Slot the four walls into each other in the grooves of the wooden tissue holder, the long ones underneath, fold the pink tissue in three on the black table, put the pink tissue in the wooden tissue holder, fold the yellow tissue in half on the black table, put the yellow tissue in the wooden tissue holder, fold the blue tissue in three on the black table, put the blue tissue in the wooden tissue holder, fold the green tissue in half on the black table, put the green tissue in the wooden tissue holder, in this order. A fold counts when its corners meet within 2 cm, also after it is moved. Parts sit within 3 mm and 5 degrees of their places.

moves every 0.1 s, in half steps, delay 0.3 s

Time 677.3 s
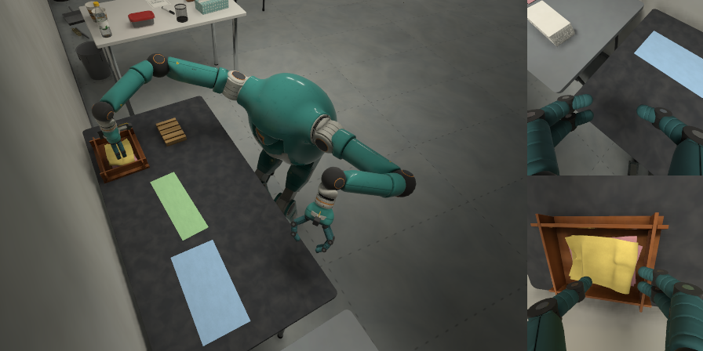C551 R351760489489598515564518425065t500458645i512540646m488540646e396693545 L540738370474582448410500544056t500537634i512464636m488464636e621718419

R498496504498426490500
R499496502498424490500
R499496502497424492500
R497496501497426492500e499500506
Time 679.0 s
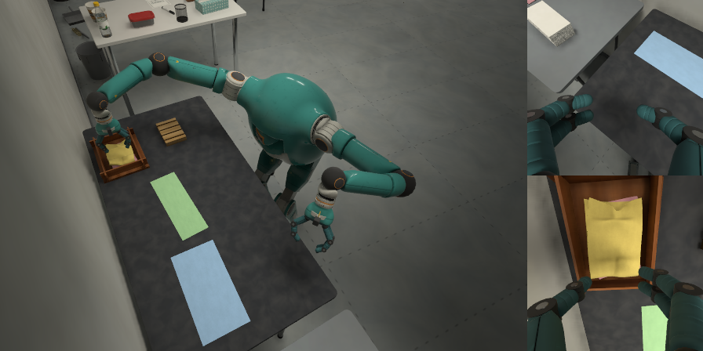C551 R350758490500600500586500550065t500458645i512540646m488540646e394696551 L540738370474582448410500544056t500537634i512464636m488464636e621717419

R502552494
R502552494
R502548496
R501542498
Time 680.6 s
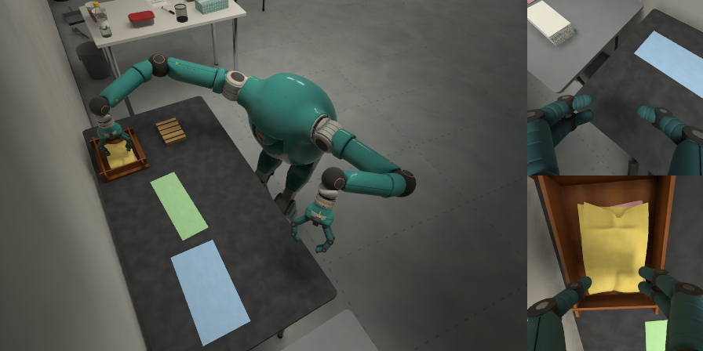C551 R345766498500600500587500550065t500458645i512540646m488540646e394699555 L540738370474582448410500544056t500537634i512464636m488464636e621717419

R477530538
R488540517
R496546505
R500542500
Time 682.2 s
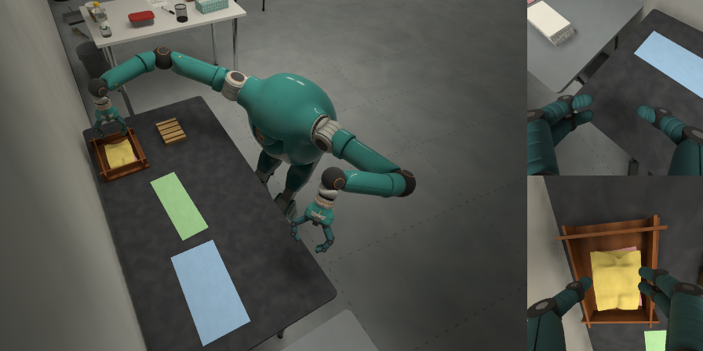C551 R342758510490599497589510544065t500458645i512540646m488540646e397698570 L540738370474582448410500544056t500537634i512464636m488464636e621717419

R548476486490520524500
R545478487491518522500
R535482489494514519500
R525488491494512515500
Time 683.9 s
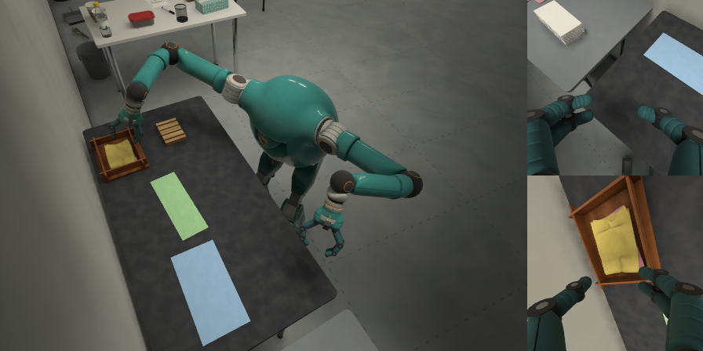C551 R362749490459590488587543525065t500458645i512540646m488540646e402698567 L551737364477582447408500540056t500537634i512464636m488464636e632717417

B518536541
B518537542
B518537542
B518536540
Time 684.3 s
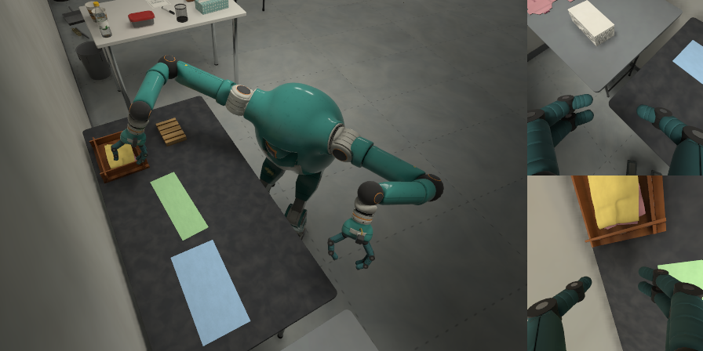C551 R375749457461591484584543534065t500458645i512540646m488540646e407698537 L576737353483582445405500530056t500537634i512464636m488464636e652717414

B518535538
B516532535
B514528532
B512524527
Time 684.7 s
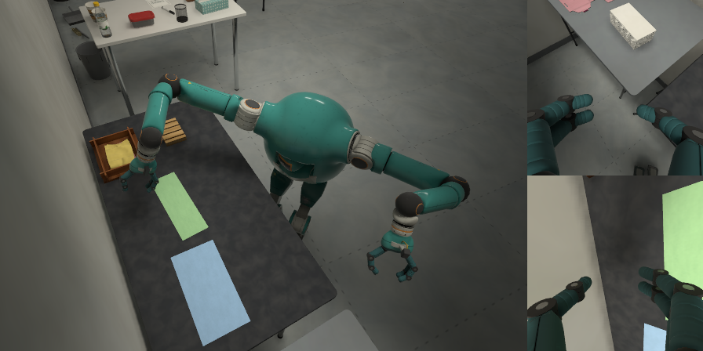C551 R393749423463590479579543544065t500458645i512540646m488540646e415698507 L606738344489582443402500518056t500537634i512464636m488464636e673718414

B510519521
B507514516
B504508510
hold
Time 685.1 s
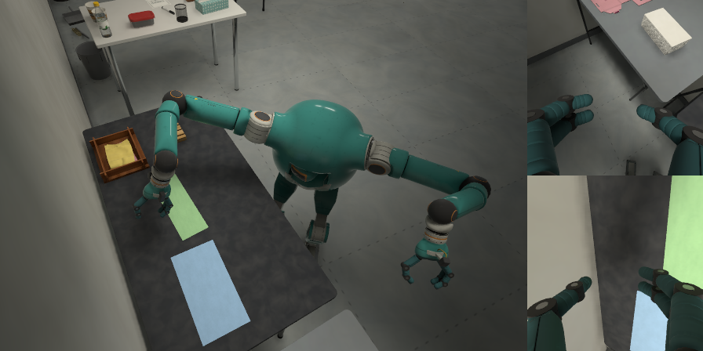C551 R409749399465590476575543551065t500458645i512540646m488540646e423698486 L628738340494582443400500509056t500537634i512464636m488464636e688718415

hold
hold
hold
hold
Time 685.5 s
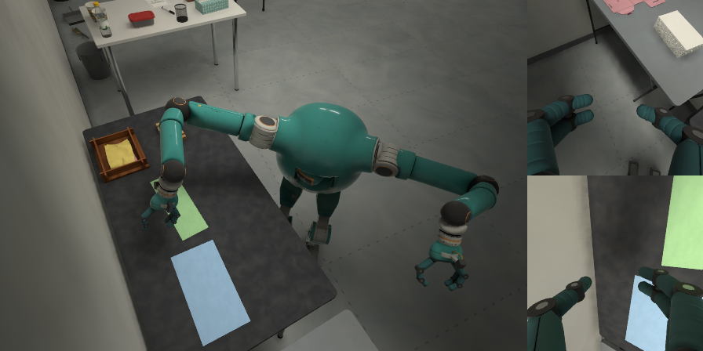C551 R414749393465590475574543553065t500458645i512540646m488540646e425698482 L634738339496582442400500506056t500537634i512464636m488464636e691717416

R510502490503492500500t500494500i500506500m500506500
R520504478506482500500t500493500i500508500m500508500
R538506458510470499500
R553508443514458497500
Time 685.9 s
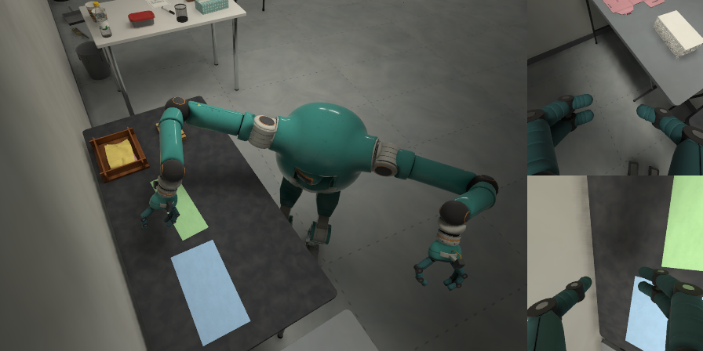C551 R414749393466591475573542553065t500458645i512540646m488540646e425698482 L634738339496582442400500506056t500537634i512464636m488464636e691717416

R569512428518446496500
R579514418520438495500
R584516411521434496500e526488394
R585518410521432496500e536490387
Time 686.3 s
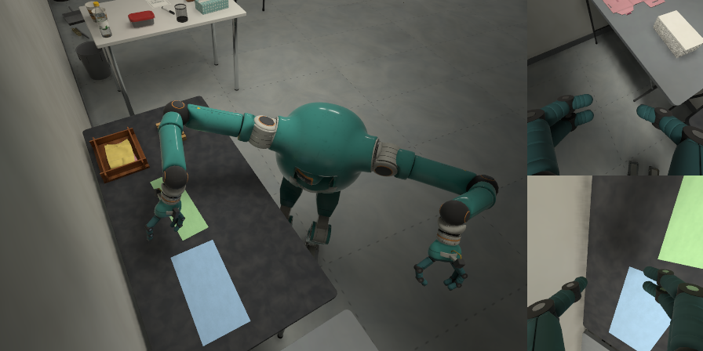C551 R423751383473593476558536573079t500452645i512548646m488548646e426696469 L634737339496582442400500506056t500537634i512464636m488464636e691717416

R584522411521434496500
R579530415520438495500
R574540421518442496500
R569544428517444497500
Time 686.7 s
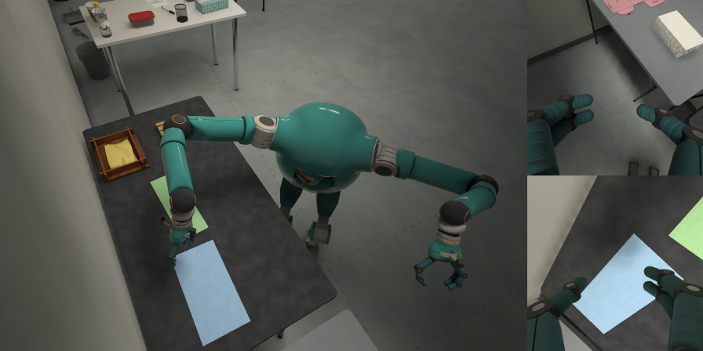C551 R441755365488598482517519597079t500451645i512548646m488548646e433695445 L634737339496582442400500506056t500537634i512464636m488464636e691717416

R565546432514448497500
R558546439514454497500
R542536454510466499500
R526522469506478500500
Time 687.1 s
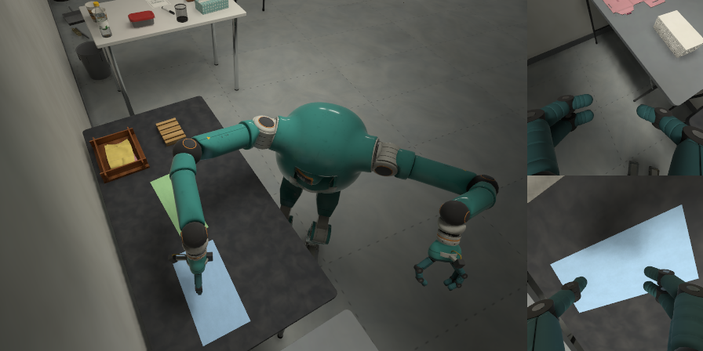C551 R457764349497600494475505597079t500451645i512548646m488548646e446701423 L634738339496582442400500506056t500537634i512464636m488464636e691717416

R512510486501488499500
hold
R499500499
hold
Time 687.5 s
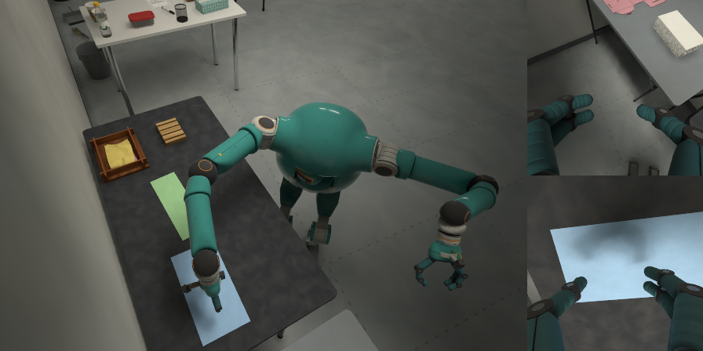C551 R466771340499600501454499589079t500451645i512548646m488548646e456706413 L634738339496582442400500506056t500537634i512464636m488464636e691717416

hold
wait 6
R499514501501500501500
R497528503
R496540504501498501500
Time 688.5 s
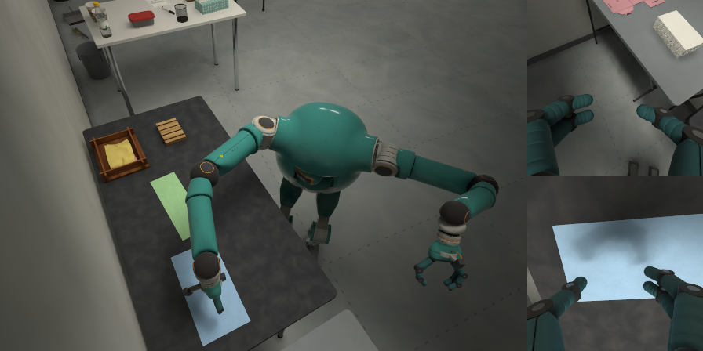C551 R466771340500600501453499589079t500451645i512548646m488548646e456706414 L634738339496582442400500506056t500537634i512464636m488464636e691717416

R494540503
R496534501
R500524500
R500518500
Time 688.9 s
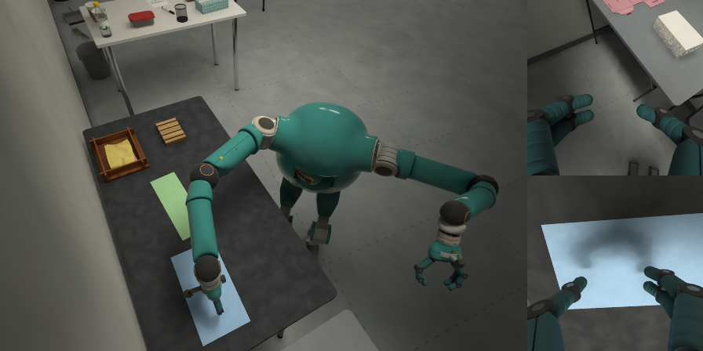C551 R465778340499600501453498588079t500451645i512548646m488548646e455709413 L634738339496582442400500506056t500537634i512464636m488464636e691717416

R500514500t500502500i500499500m500499500
R500508500t500505500i500496500m500496500
R500504500t500504500
Ri500497500m500497500
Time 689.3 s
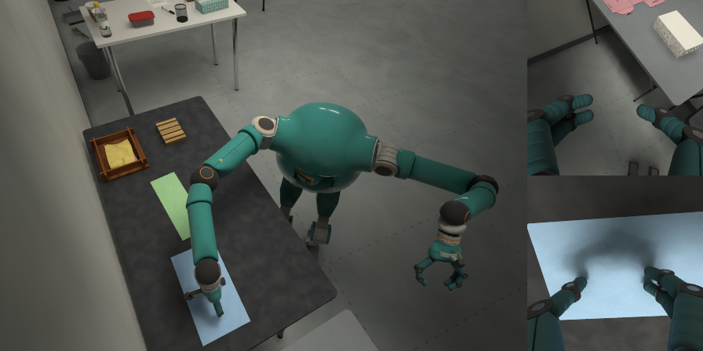C551 R465782341499600501453498588079t500452645i512548646m488548646e455712413 L634738339496582442400500506056t500537634i512464636m488464636e691717416

Rt500506500i500495500m500495500
Rt500499500i500499500m500499500
Rt500504500i500496500m500495500
Rt500502500i500496500
R501502499500498500500t500504500i500497501m500497501
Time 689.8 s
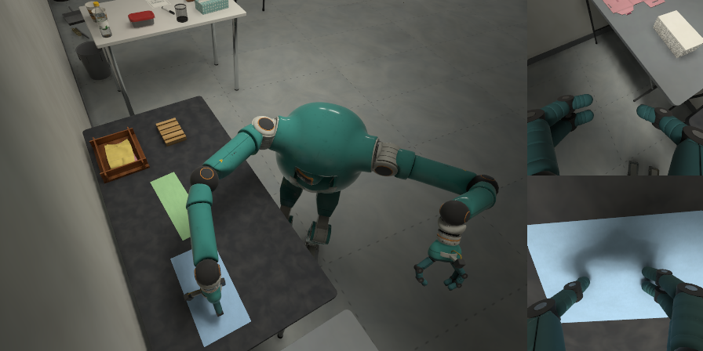C551 R465783341499600502453498588069t500458645i512543646m488544646e455712413 L634737339496582442400500506056t500537634i512464636m488464636e691717416

Rt500508499i500494500m500494500
R500502500500500500500t500505500
Ri500495500m500495500
Rt500502500i500495500m500495500
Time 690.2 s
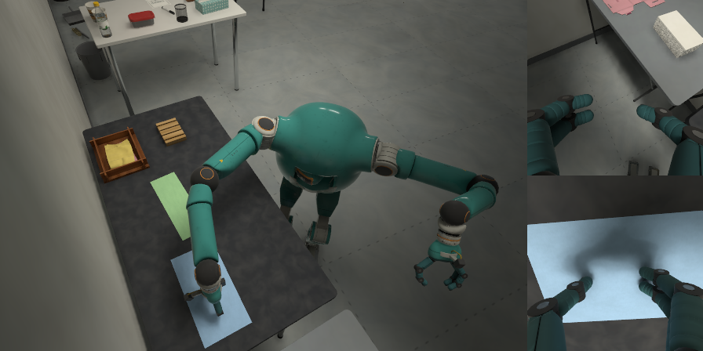C551 R465783341499600502452498588062t500461645i512540647m488541646e455712413 L634737339496582442400500506056t500537634i512464636m488464636e691717416

Rt500502500i500495500
Rt500504500i500495500m500495500
Ri500495500m500495500
Rt500505500i500495500
Ri500495500m500496500
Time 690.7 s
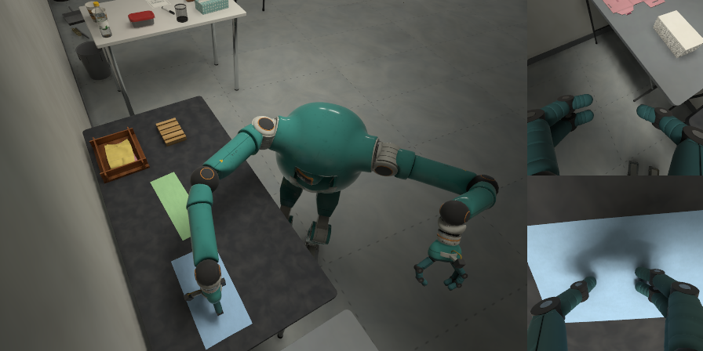C551 R465783341499600502452498588052t500466645i512534646m488535646e455712413 L634737339496582442400500506056t500537634i512464636m488464636e691717416

Rt500505500i500495500m500496500
Ri500496500m500496500
Rt500505500i500496500m500496500
Ri500496500m500496500
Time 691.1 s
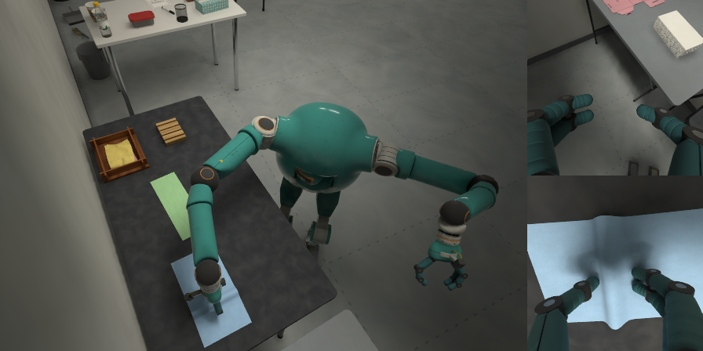C551 R465783341499600502452498588042t500470645i512529646m488531646e455712413 L634738339496582442400500506056t500537634i512464636m488464636e691717416

Rt500504500i500496500m500496500
Rt500503500i500496500m500496500
Rt500504500i500496500m500496500
R500500500t500504500i500496500m500496500
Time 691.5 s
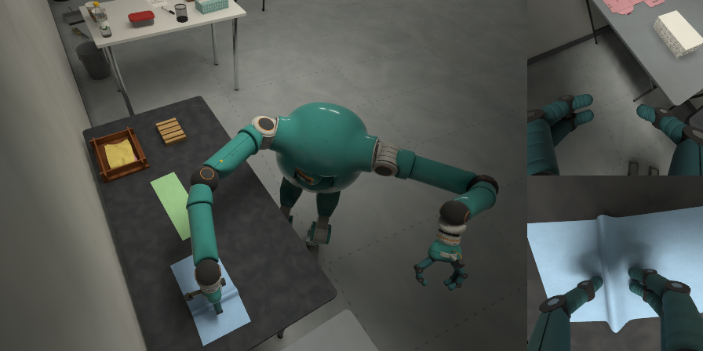C551 R465783341499600502452498588033t500475645i512525646m488526646e455712413 L634738339496582442400500506056t500537634i512464636m488464636e691717416

R500498500t500504500i500496500m500493500
R500496500t500504500i500496500m500491500
R500494500t500504500i500496500m500496500
Rt500504500i500496500m500496500
